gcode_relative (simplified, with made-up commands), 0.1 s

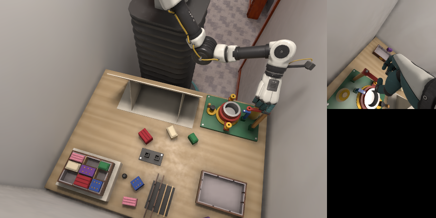R 503 -355 252, 2 -2 -100, 13 -99 3, 16, tips 17 25 106, 17 69 108, 7 43 75, -10 40 66, -22 39 59. Base. Camera 268 -831 953, -17 41 -90, 93 37 -1

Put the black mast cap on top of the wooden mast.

G91 G1 X0.0 Y0.0 Z0.0 A0.0 B0.0 C0.0 S16.2
